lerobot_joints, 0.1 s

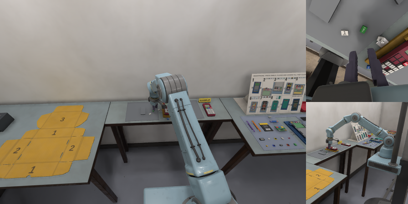R joints -15 58 -4 73 -11 57 -58, 678 139 863, 0 0 -100, 79 -61 0, 19. Torso joints 543. Camera 23 181 1536, 73 -4 -68, -5 -100 0
{"j1.pos": -14.8, "j2.pos": 57.7, "j3.pos": -4.1, "j4.pos": 73.4, "j5.pos": -10.6, "j6.pos": 57.1, "j7.pos": -58.2, "grip.pos": 26, "t1.pos": 543.2}

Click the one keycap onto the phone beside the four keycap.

{"j1.pos": -19.0, "j2.pos": 59.8, "j3.pos": -6.9, "j4.pos": 71.9, "j5.pos": -7.2, "j6.pos": 56.8, "j7.pos": -46.0, "grip.pos": 26, "t1.pos": 543.2}
